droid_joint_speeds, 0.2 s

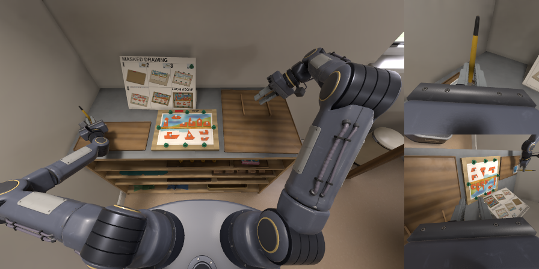R joints 1 41 -26 65 35 86 -28, 559 -245 271, -1 64 -77, -1 77 64, 28. L joints 75 75 55 89 -19 -54 122, 583 583 105, 80 58 -12, 59 -81 -1, 12. Torso joints 564. Base. Head 0 56. Camera 44 1 766, 56 0 -83, 0 -100 0

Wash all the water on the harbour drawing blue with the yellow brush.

[0.00, 0.00, 0.00, 0.00, 0.00, 0.00, 0.00, 0.75, 0.16, -0.06, 0.01, 0.00, -0.09, 0.15, 0.10, 1.00, 0.000, 0.000, 0.000, 0.00, 0.00, 0.00]
